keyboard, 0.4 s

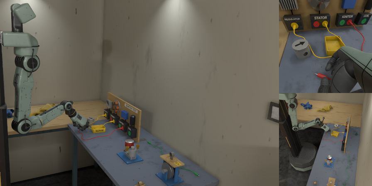R -420 812 1990, -19 86 47, 98 22 -2, 11, tips 22 35 129, 24 77 130, 8 52 89, -13 48 80. Base. Camera 830, 2 24 97, 100 -7 0

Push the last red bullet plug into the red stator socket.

> a1 f17 w7 l1 x1
